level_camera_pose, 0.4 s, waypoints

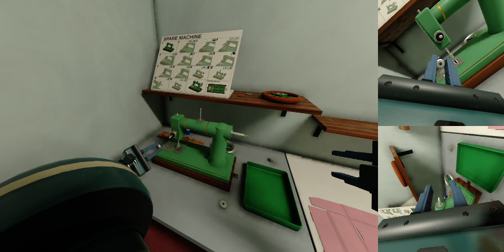R 334 203 205, 16 50 85, -8 86 -50, 37. L -136 330 435, 64 -5 77, 52 77 -38, 17. Base. Head 44 27. Camera 1268, 0 46 89, 100 0 0
R584551301516550585492586450037 L466582359564495577552577462017 B500500500 E500500

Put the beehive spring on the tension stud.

L473576356576477561546585474009
